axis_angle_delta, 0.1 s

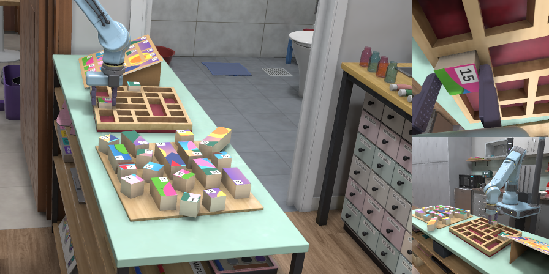R 518 273 46, 0 0 -100, 98 18 0, 47. Base. Camera 678 -1659 763, 6 92 -39, 99 -3 10

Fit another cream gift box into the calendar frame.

position: 0.0 0.0 0.0; gripper: 4.8
base: 0.0 0.0 0.0
